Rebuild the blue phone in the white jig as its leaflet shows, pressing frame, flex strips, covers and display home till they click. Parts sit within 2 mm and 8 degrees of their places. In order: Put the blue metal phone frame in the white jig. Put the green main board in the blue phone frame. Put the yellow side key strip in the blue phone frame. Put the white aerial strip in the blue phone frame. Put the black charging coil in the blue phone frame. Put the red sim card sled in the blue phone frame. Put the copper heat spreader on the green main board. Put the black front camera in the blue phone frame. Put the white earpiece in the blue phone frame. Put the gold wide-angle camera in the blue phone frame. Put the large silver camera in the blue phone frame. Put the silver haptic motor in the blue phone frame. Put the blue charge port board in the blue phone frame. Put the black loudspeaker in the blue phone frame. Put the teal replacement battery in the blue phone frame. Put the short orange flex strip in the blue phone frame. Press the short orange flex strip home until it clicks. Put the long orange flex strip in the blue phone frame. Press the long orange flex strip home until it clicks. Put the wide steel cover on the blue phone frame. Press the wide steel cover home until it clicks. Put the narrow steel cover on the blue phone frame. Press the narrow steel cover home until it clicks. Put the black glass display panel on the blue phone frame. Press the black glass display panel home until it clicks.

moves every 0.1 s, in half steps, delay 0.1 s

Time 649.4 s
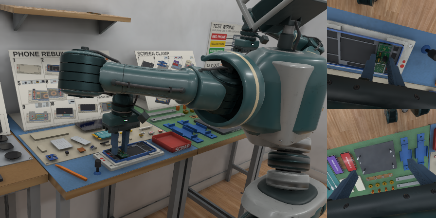C518 R587553549500600500425500433110e657523561 L477611463499600499425499434025e464535393

L500512500
hold
hold
L500500500500500500504
hold
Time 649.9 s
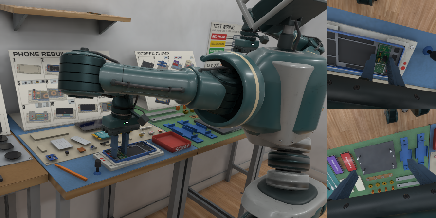C518 R587553549500600500425500433110e657523561 L477613463500600499425499434025e464536393

hold
hold
L500490500
L500482504500500500536
L501480518e497484518
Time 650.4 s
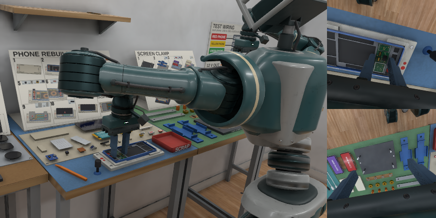C518 R587553549500600500425500433110e657523561 L477612463499600499425499434033e464535393

L501486538
L501492564
L504498583
L505502595
